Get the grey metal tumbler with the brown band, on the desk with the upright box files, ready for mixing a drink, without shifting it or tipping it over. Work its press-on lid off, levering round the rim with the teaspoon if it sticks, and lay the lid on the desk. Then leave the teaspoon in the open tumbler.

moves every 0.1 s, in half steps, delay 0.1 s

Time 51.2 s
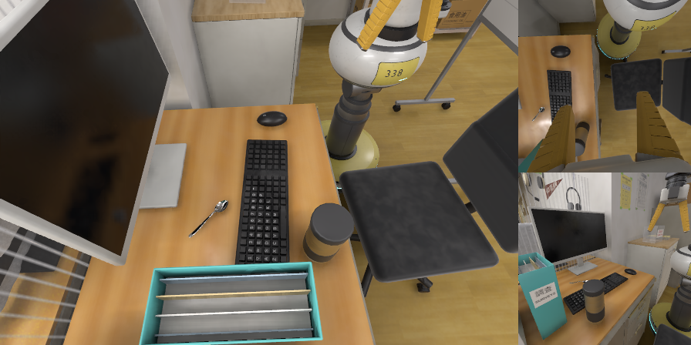C556 R568577380500600500598500520111e607469472

hold
R500504500
R500514500e500514500
R500530500e500532502
R500544500e500544500
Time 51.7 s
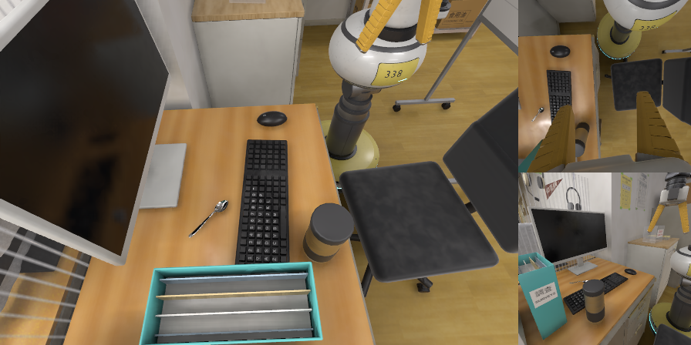C556 R568579380500600500598500520111e607469472

R500552500e499544496
R500552500e497542495
R500546500e500542498
R500542500e500542500
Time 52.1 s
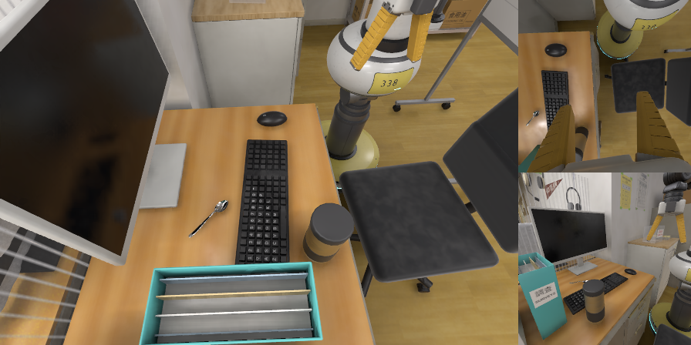C556 R568589380500600500598500520111e607478471

R500542500e500544500
R500540500e500544502
R500540500e500544502
R500546500e500544500
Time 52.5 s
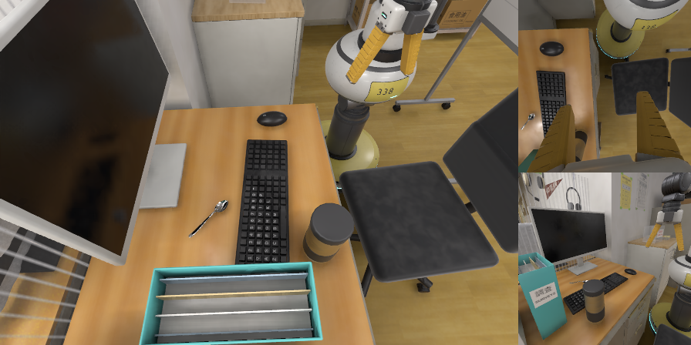C556 R568598380500600500598500520111e607487471

R500546500e500544500
R500540500e500544502
R500532500e504544507
R500518500e504530507
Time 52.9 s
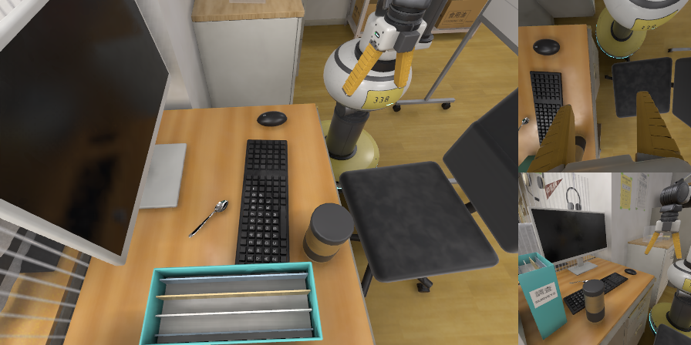C556 R568607380500600500598500520111e607496471

hold
hold
hold
hold
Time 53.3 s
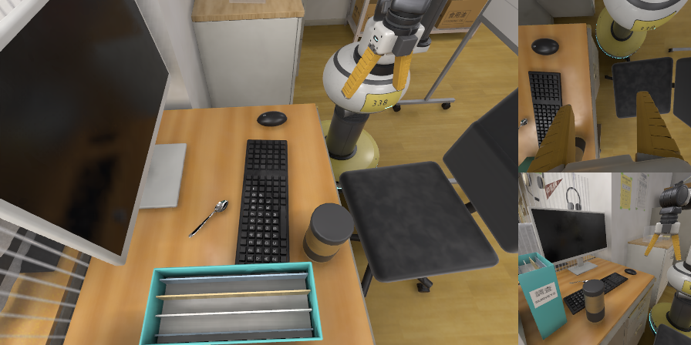C556 R568608380500600500598500520111e607500472

hold
R496502493501508496500
R493502485502516491500
R486502474503526487500
R483502471505532485500
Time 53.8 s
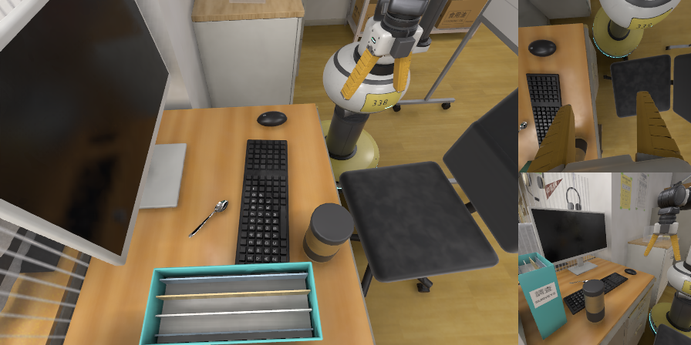C556 R567608379503600501599497514111e606500469

R482502467506534482500
R482502467506536482500
R482502467504536483500
R481502469504536483500
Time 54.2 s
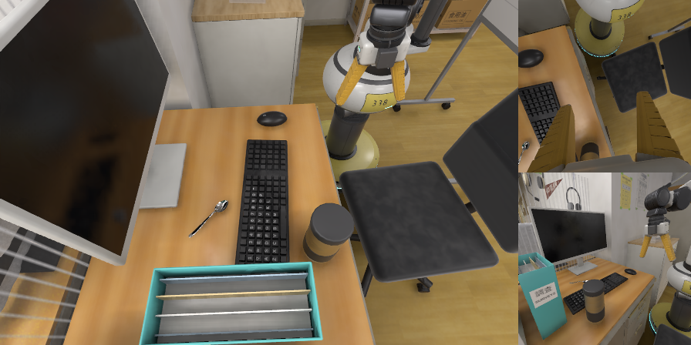C556 R564609372515599502598485490111e601501459

R480504468504534483500
R482504467506534482500
R482502467504536483500
R482502467504536483500
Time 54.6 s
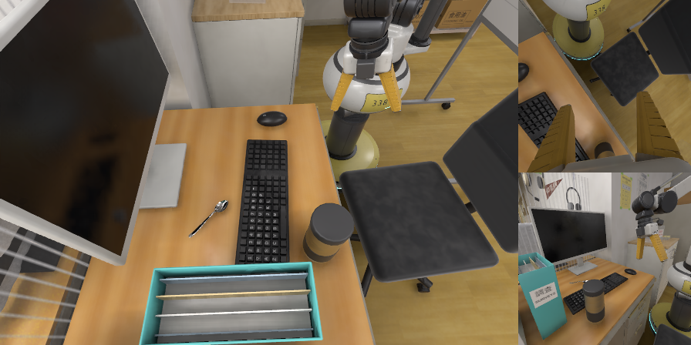C556 R560609366528596501590474465111e594503450

R482502467504536483500
R482502465504536483500
R482502465504536481500
R480502468504534483500
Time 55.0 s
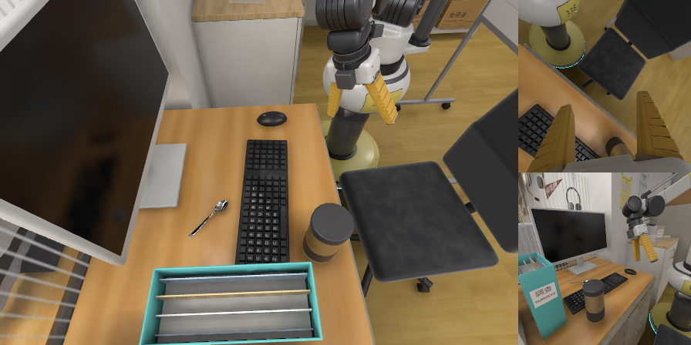C556 R556609359539592495574465442111e588506443

R480502468504534483500
R480502468504536483500
R482502467504536483500
R482502467504536483500
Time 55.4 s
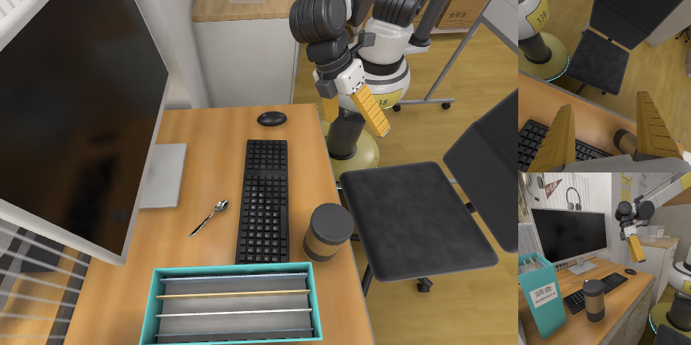C556 R552610352549586487552459425111e582509438

R482502465504536483500
R480502468504536483500
R480502466504534483500
R480500468504534483500
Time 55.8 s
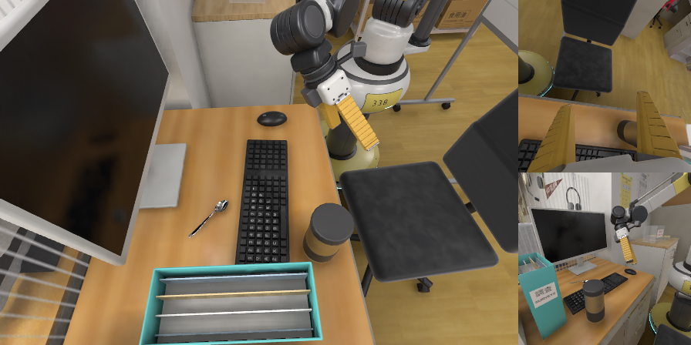C556 R548610345555580477526458413111e577512435

R480502466504536481500
R482502465504536481500
R480502468504536483500
R480500468504536483500
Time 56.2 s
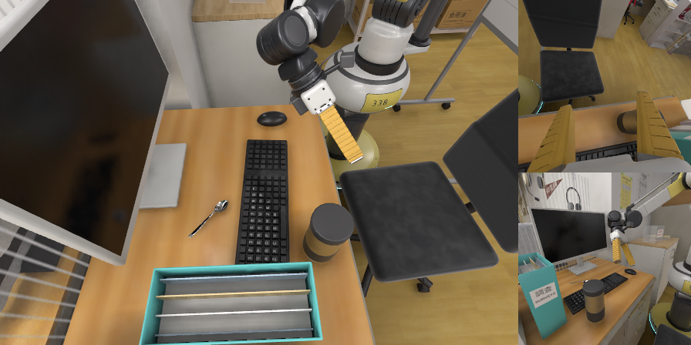C556 R544610338558574465497459409111e572515432

R480500468504536483500
R480502466504536483500
R482502465504536483500
R480502468504536483500
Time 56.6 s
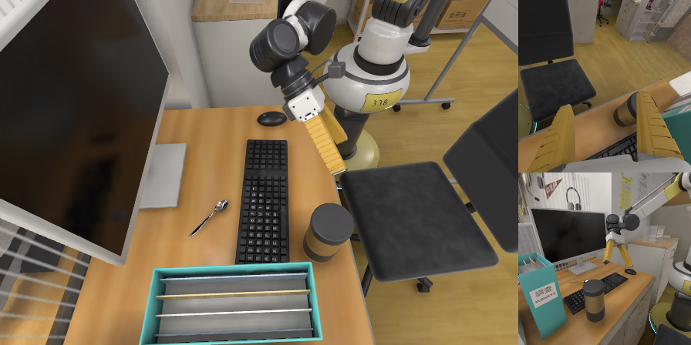C556 R540611331556568453469465412111e569517431

R480502468504536483500
R480502468504536483500
R480502466504536483500
R478502466504534483500
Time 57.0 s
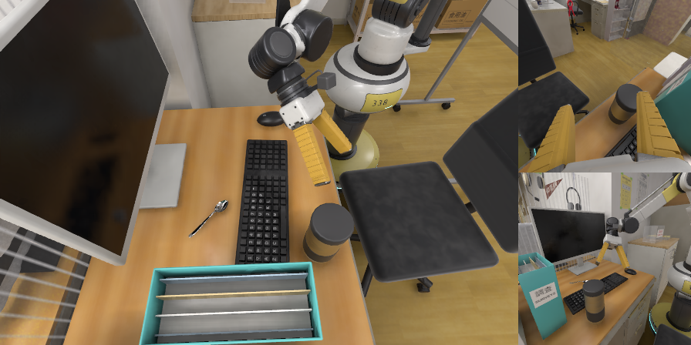C556 R536611324551563442443474422111e568518430

R478502466505536485500
R480502468505536485500
R482502467504536483500
R480502468504536483500
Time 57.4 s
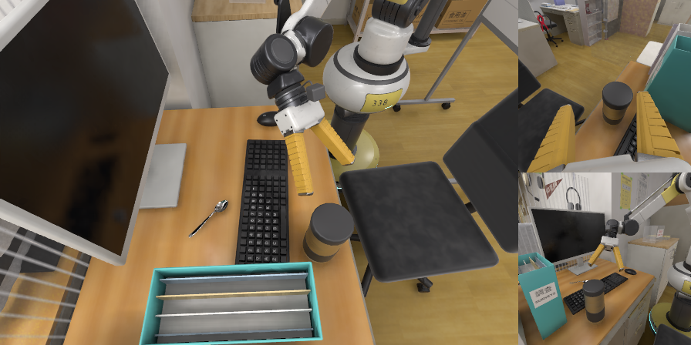C556 R532611317543560432423485438111e567519428

R481502469505532485500
R484500475503528487500
R487500480502522489500
R491500488503516493500
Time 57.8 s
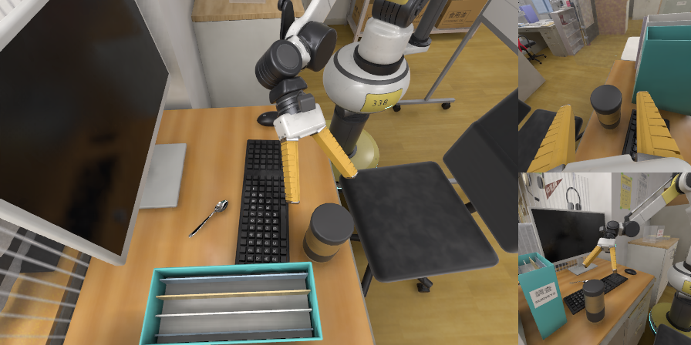C556 R528612310533558425410497457111e568520427

hold
hold
R500500500
hold
R502504500
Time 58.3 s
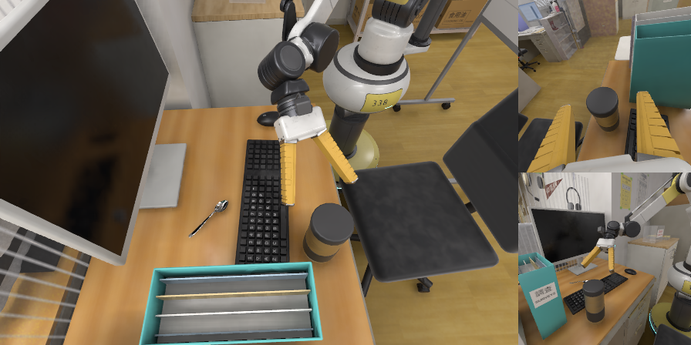C556 R527612309530558424407500464111e568519427

R504520499
R508540498
R513558495
R518566488
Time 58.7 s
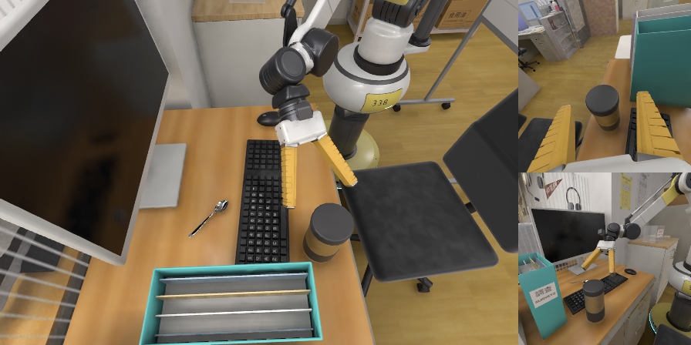C556 R528616309530557424407500464111e567521425

R519562477
R519554467
R518542461
R517534459
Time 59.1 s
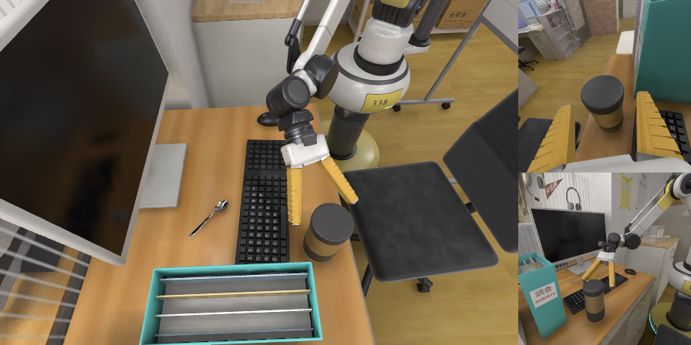C556 R531628304530557424407500464111e564527418

R512526464
R509518475
R505510487
hold
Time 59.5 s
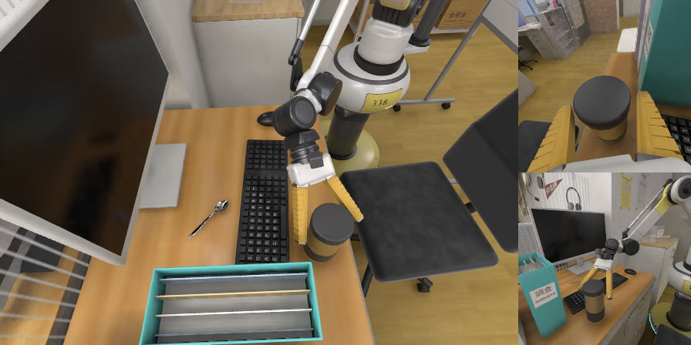C556 R534634297530558424407500463111e564532413

hold
hold
R500500500500500500460
R500500500500500500460
R500500500500500500460
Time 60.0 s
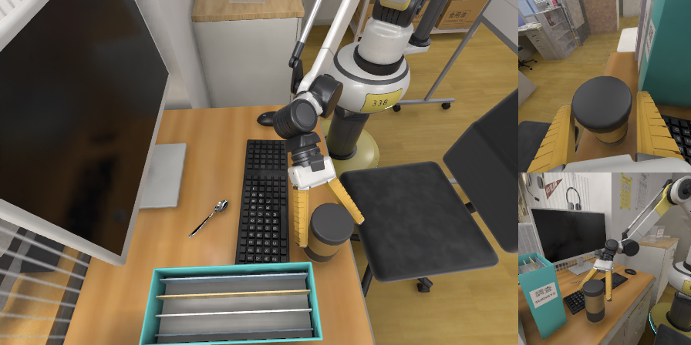C556 R534635296530558424407500463111e564533412

R500500500500500500460
R500500500500500500460
R500500500500500500490
R500500500500500500490
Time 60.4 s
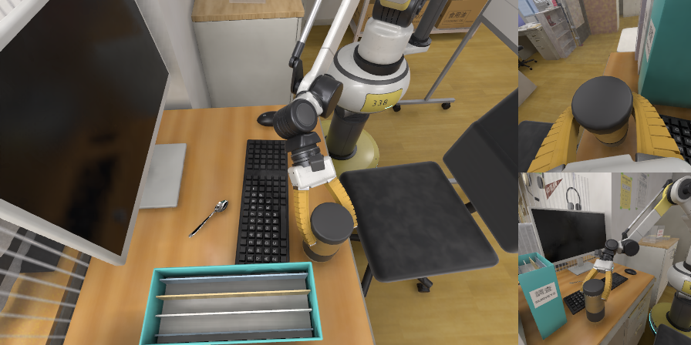C556 R534635296530558424407500463079e564533412

R500500500500500500490
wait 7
R500506500
R500510500505500503500
R500512500513500505500
R500512500523500509500
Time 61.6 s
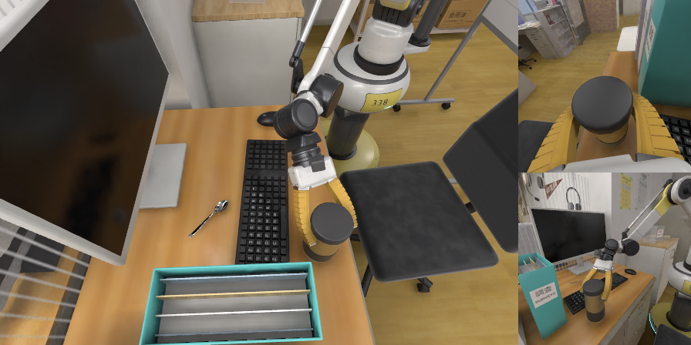C556 R534635296529559425407500463079e564533412

R500512500527500510500
R500510500525500511500
R500508500509500504500
R500506500493502497500
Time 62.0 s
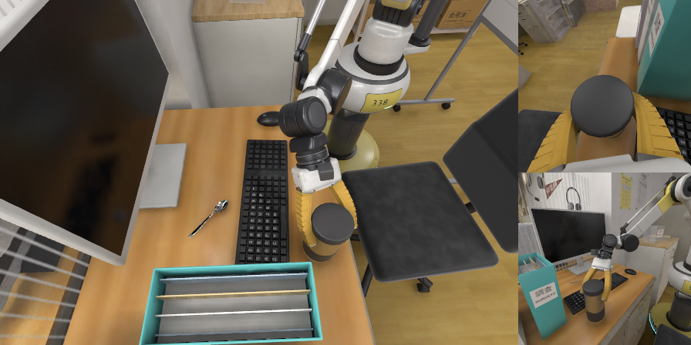C556 R534635297526572435407500463079e567531412

hold
R500506498498500498500
hold
hold
R500502498
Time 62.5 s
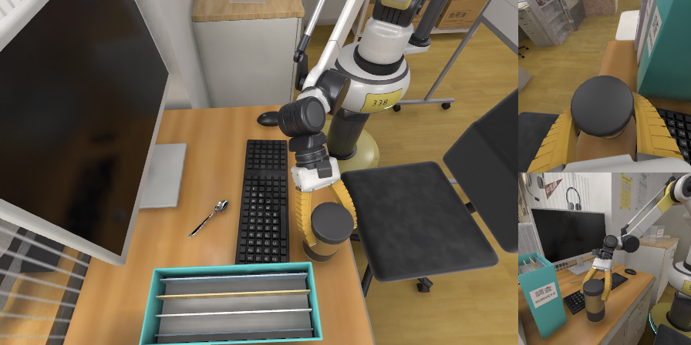C556 R534635297526569432407500464079e567531412

hold
hold
R500502500
R500500500
hold
hold
hold
R500500500500500500525
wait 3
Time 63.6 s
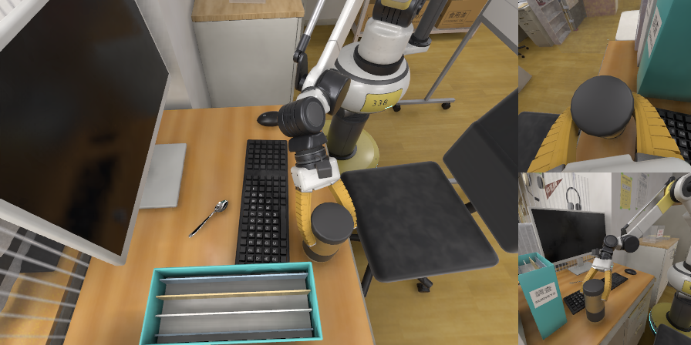C556 R534635297526569432407500464079e567531412

hold
hold
hold
hold
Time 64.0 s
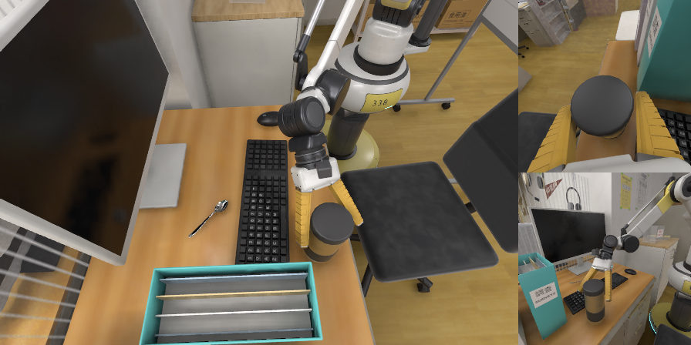C556 R534635297526569432407500464107e567531412

R502476498491500496500
R503452495482500492500
R501444496480500492500
R501454496484500493500
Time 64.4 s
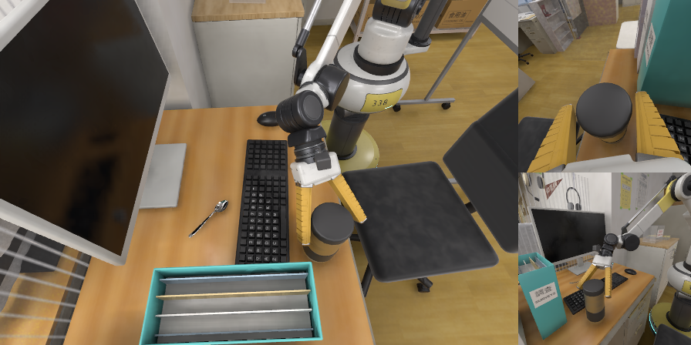C556 R535629296528562427407500464107e567529414

R502474498
R500488500496500499500
R500498500
hold
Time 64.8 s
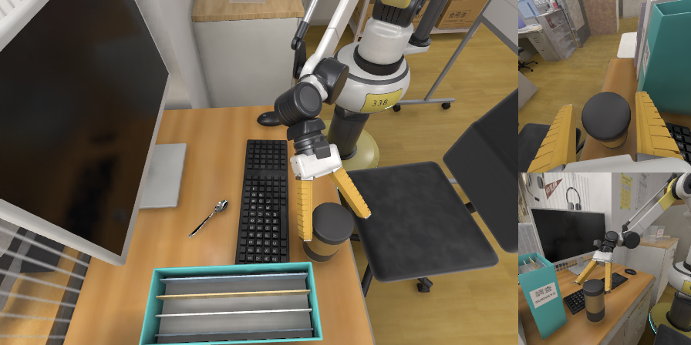C556 R535624296530558424407500464107e567527416

R500500500500500500460
R500500500500500500460
R500500500500500500460
hold
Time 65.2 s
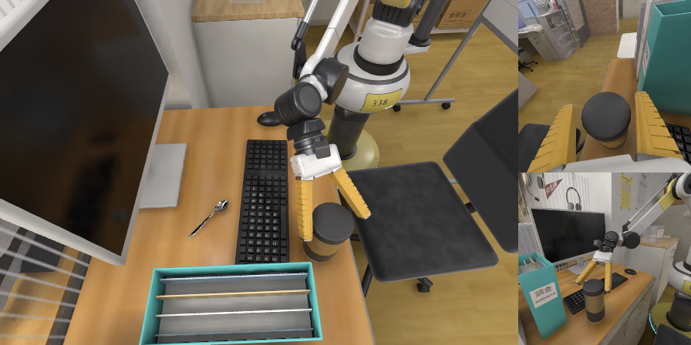C556 R535624296530557424407500464100e567527416

R500500500500500500460
R500500500500500500490
R500500500500500500490
R500500500500500500490
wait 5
R500490500
R500482500
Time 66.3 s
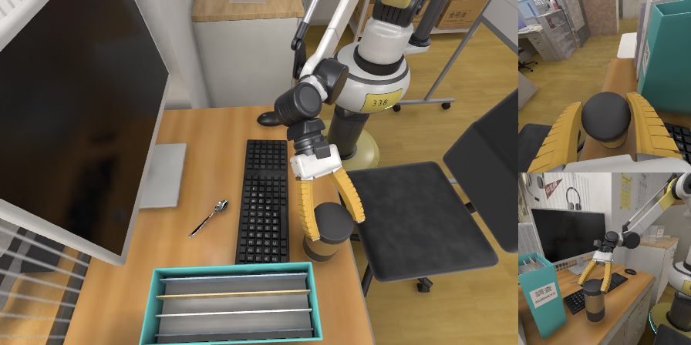C556 R535624296530557424407500464081e567527416

R500486502
R500494500
hold
hold
R485488514500502500500
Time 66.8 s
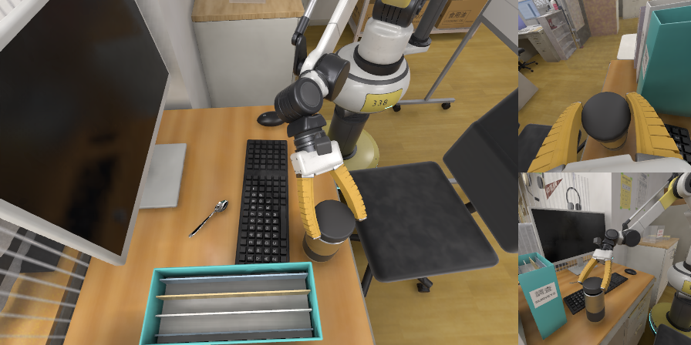C556 R535622296530557424407500464081e568526417

R465478528500506500500
R440478551500514500500
R424490562500518500500
R413500569500522500500
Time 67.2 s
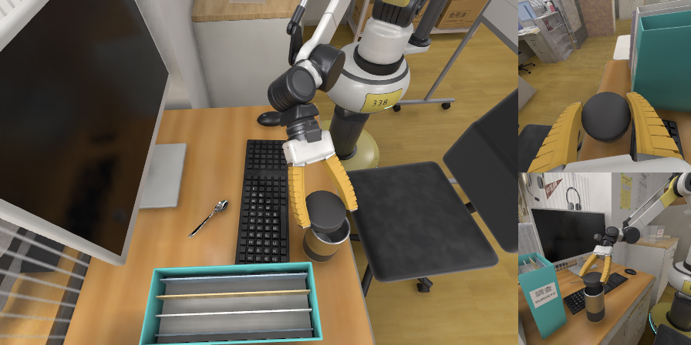C556 R528618301526558422405500468081e567523421

R411506569500522500500
R411518569500524500500
R413528571502524500500
R417540568502526500500
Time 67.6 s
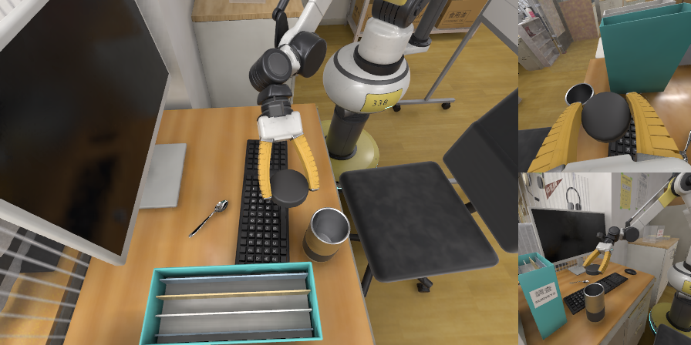C556 R510620316514557419401500483081e563522428

R420546563502526502500
R418552564502526502500
R418552564502526500500
R420552565502526500500
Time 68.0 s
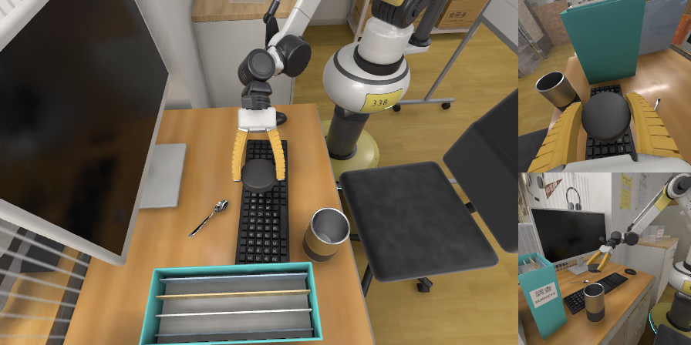C556 R493629329499557418400500501081e556524431

R422550565502526502500
R420550565502526502500
R418550566502526500500
R420550565500526500500
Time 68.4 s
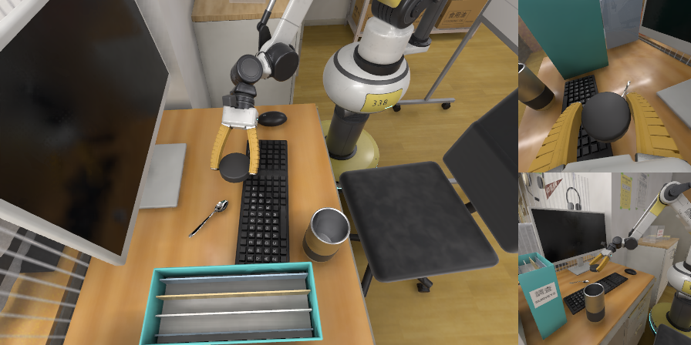C556 R476639343484557419402500519081e548530433

R424554562500526500500
R436562551502522502500
R451572538502516502500
R472566523502510500500
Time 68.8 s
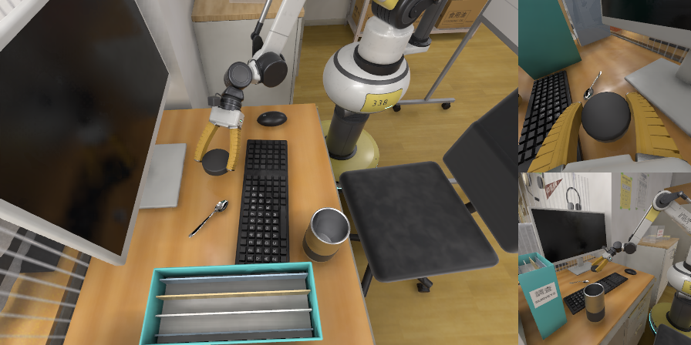C556 R461651355471557423407500536081e539538435

R486552511
R497536505
R498524500
R500512500
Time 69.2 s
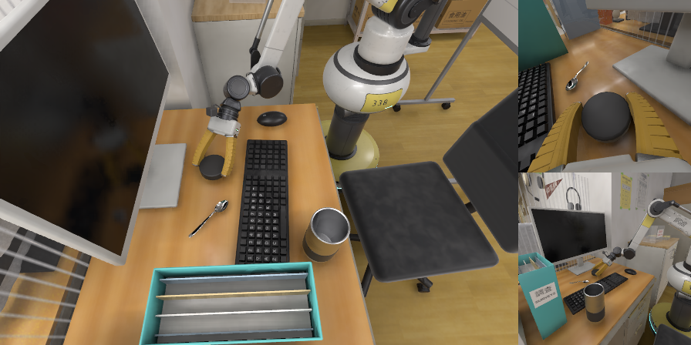C556 R457662359467557425408500540081e533547434

hold
hold
R500500500500500500523
hold
hold
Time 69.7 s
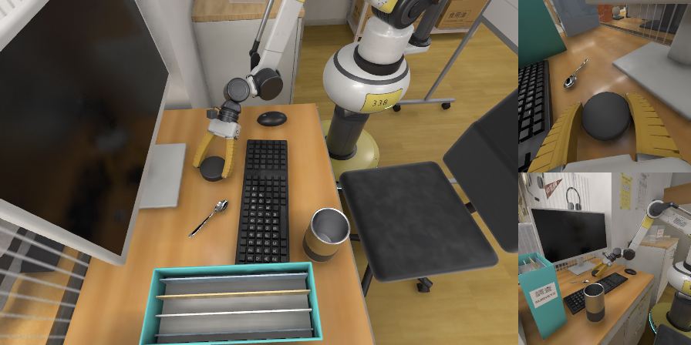C556 R457664359467558425408500540081e533548434

hold
hold
hold
hold
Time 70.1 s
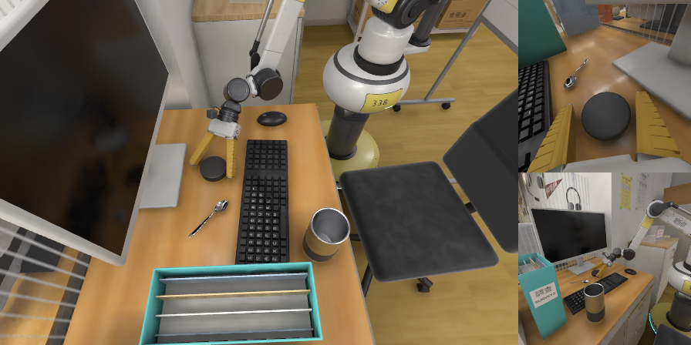C556 R457664359467558425408500540107e533548434

hold
R503476505
R506452507503502497500
R506438488513506493500
R505444458522508487500
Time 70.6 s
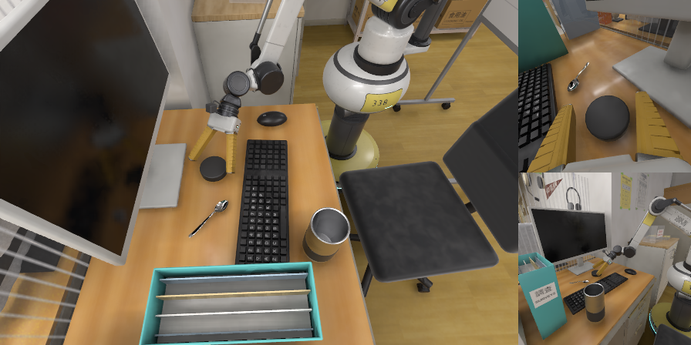C556 R458658360468559426409501541107e535543435

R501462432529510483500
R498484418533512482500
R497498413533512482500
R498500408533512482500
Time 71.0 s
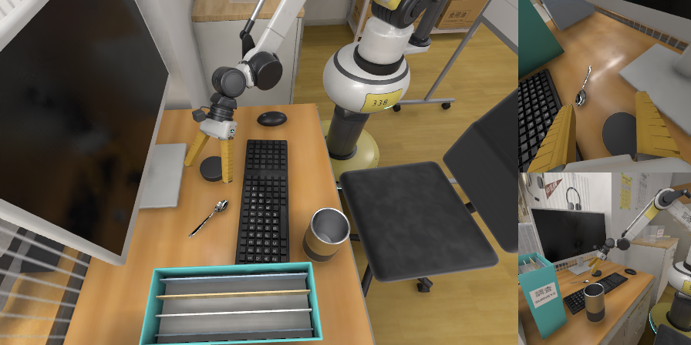C556 R458651345472577443412502547107e544536430

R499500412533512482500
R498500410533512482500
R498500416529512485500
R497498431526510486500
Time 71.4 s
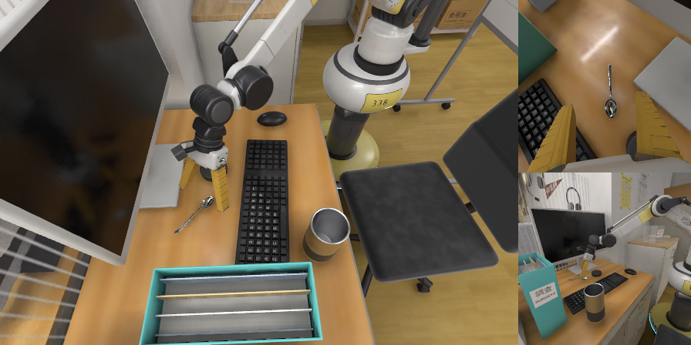C556 R457651327479592466416502555107e545546417

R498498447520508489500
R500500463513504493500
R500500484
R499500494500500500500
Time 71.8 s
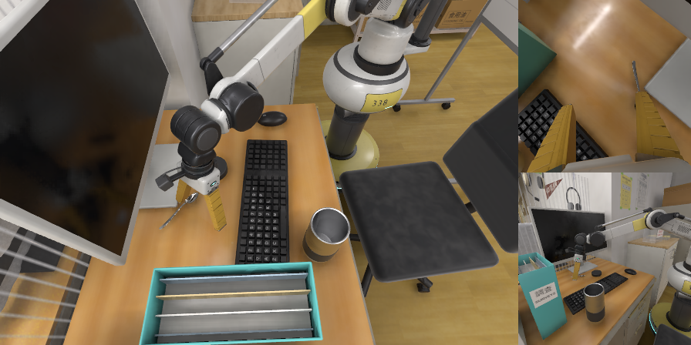C556 R457651317485597480419500559107e543563407

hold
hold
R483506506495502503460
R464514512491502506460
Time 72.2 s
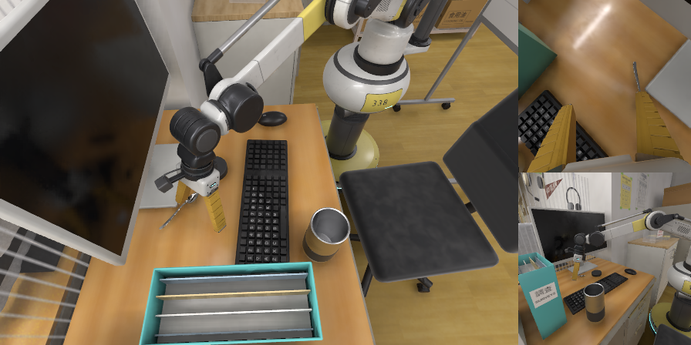C556 R457651317485597479419500559107e543565407

R441522521486502511460
R430526524483504514460
R428524525483504514460
R437522522484504512500
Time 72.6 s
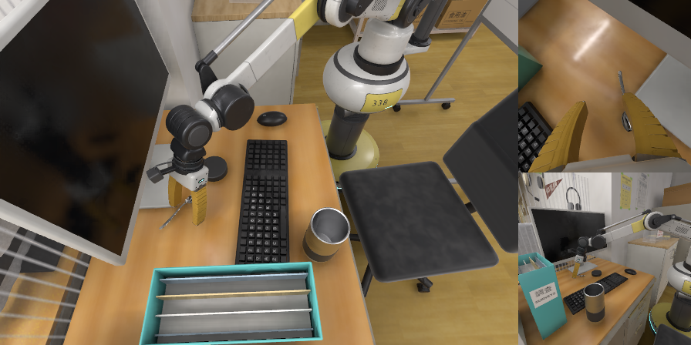C556 R444655321477592470421500561068e540565410

R456516516488502509500
R470510511491502506500
R485504505
R492502502
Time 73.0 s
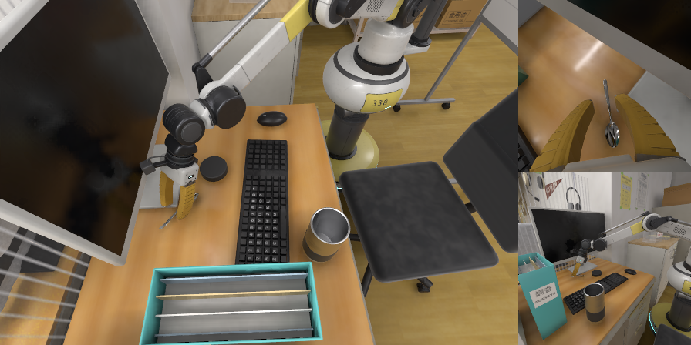C556 R436658324471588463422500562042e536567413

hold
hold
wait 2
R500502498500500500473
R497504495500498500500
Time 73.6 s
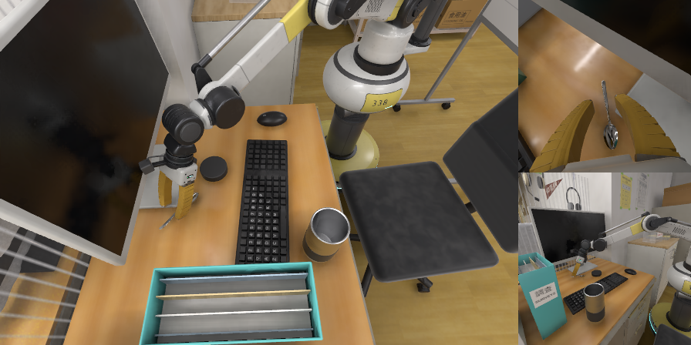C556 R435658324471588463422500562042e536568413

R494506493
R492506494498498502500
R492506494498498502500
R494508493498498500500
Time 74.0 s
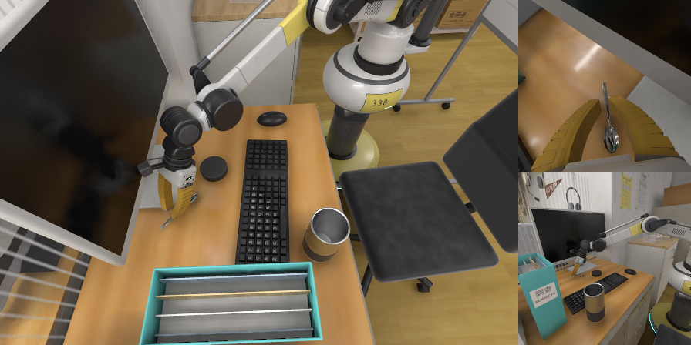C556 R434659323471588463421500561016e535570413

R494510493498498500500
R495510495
R495508495500498500500
R497510495500498500500
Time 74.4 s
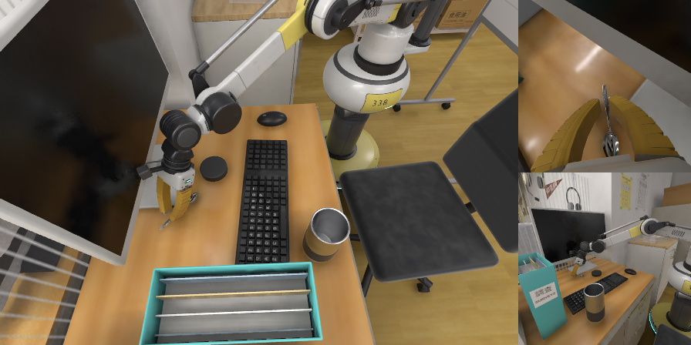C556 R433661322471588462420500560016e535574413

R497512497
R500512498
R500512500
R500512500
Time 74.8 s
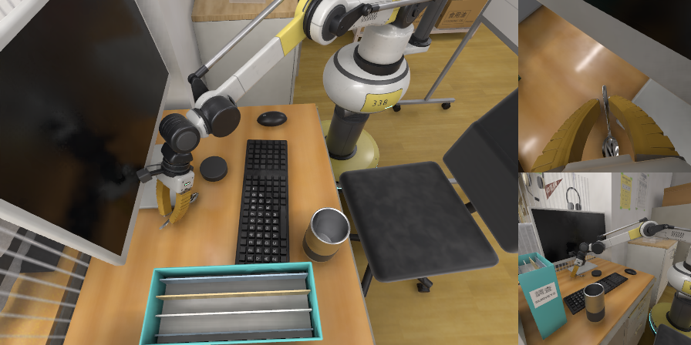C556 R433663321471588461420500560016e534577412

R500512500
R502508502
R504504501
R507504503
